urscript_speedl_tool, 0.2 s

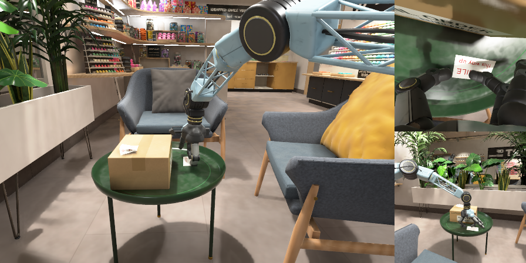R -17 409 934, -6 99 8, -20 -10 98, 35, tips 0 -30 159, 30 121 160, 0 28 160, -30 124 158. Camera 815, 1 28 96, 100 -2 0

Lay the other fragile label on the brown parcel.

speedl(in_tool([-0.010, -0.001, -0.011, 0.06, -0.02, 0.02]), a=5)
rq_move(187)
set_thumb([0.000, 0.000, 0.000])
set_index([0.000, 0.010, -0.014])
set_middle([0.000, 0.000, 0.000])
set_ring([0.000, 0.000, 0.000])
